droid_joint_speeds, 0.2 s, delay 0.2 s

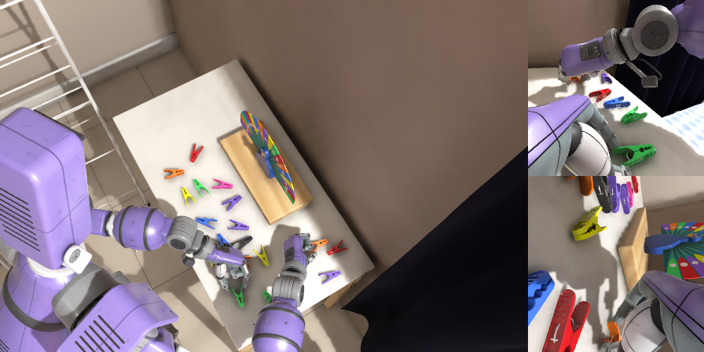R joints 45 58 -45 96 41 -16 -43, 547 -289 16, 65 -27 -71, 38 92 0, 12, tips 15 28 124, 15 66 125, 6 44 74, -10 40 66. L joints 40 6 -55 96 32 -47 33, 330 -213 16, -35 -57 -74, -85 52 0, 12, tips 16 -28 124, 15 -66 125, 6 -44 74, -10 -40 66. Torso joints 401. Base. Camera 163 -423 1462, 29 24 -93, 68 -73 3

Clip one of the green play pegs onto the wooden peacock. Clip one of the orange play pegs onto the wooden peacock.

[0.00, 0.00, 0.00, 0.00, 0.00, 0.00, 0.00, 1.00, 0.000, 0.011, -0.001, 0.000, -0.012, -0.001, 0.000, 0.000, -0.010, 0.000, 0.000, -0.010, 0.00, 0.00, 0.00, -0.01, 0.01, 0.01, -0.01, 1.00, 0.006, -0.037, -0.012, 0.009, 0.035, -0.011, 0.000, 0.000, -0.010, 0.000, 0.000, -0.015, 0.000, 0.000, 0.000, 0.00]
